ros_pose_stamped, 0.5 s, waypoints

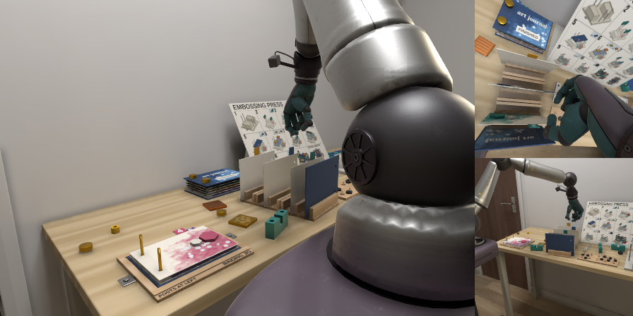R 442 -387 185, -38 13 -91, 85 -33 -40, 11, tips 17 27 106, 18 64 107, 6 43 73, -10 40 65, -22 39 59. Base. Camera -23 296 298, 71 -67 -21, -69 -72 -3
pose: {position: {x: 0.4423, y: -0.3869, z: 0.1851}, orientation: {x: -0.806, y: -0.555, z: 0.125, w: 0.164}}
gripper: {position: 0.0114}
thumb: {thumb_x: 0.0171, thumb_y: 0.0275, thumb_z: 0.1060}
index: {index_x: 0.0177, index_y: 0.0643, index_z: 0.1074}
middle: {middle_x: 0.0061, middle_y: 0.0434, middle_z: 0.0734}
ring: {ring_x: -0.0100, ring_y: 0.0404, ring_z: 0.0655}
little: {little_x: -0.0215, little_y: 0.0393, little_z: 0.0590}
base: {forward: 0.0000, left: 0.0000, turn_left: 0.000}

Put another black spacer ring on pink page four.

pose: {position: {x: 0.3896, y: -0.5539, z: 0.0879}, orientation: {x: -0.668, y: -0.742, z: 0.032, w: 0.040}}
gripper: {position: 0.0121}
thumb: {thumb_x: 0.0171, thumb_y: 0.0273, thumb_z: 0.1069}
index: {index_x: 0.0171, index_y: 0.0660, index_z: 0.1074}
middle: {middle_x: 0.0061, middle_y: 0.0434, middle_z: 0.0746}
ring: {ring_x: -0.0100, ring_y: 0.0401, ring_z: 0.0664}
little: {little_x: -0.0209, little_y: 0.0388, little_z: 0.0593}
base: {forward: -0.0001, left: -0.0002, turn_left: 0.000}
